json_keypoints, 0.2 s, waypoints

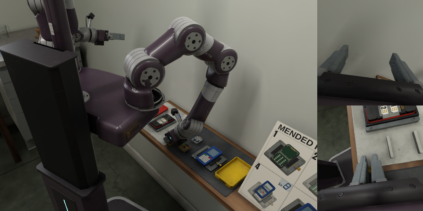R 258 -166 18, 22 60 -77, 94 -34 0, 12. L 461 257 350, 90 -33 -29, -25 -93 26, 94. Base. Camera -519 -596 821, 70 43 -57, 52 -85 0
{"right": {"points": [231.8, -237.7, 110.5, 242.8, -160.2, 18.1, 272.9, -171.1, 18.1]}, "left": {"points": [352.9, 296.1, 385.0, 446.3, 203.9, 364.6, 475.2, 310.2, 335.2]}, "base": [0.0, 0.0, 0.000]}

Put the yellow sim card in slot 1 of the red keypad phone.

{"right": {"points": [232.1, -241.0, 107.8, 243.3, -164.5, 14.7, 273.5, -175.2, 15.0]}, "left": {"points": [353.7, 296.7, 385.1, 446.1, 203.5, 364.5, 476.1, 309.5, 335.3]}, "base": [0.0, -0.5, 0.000]}
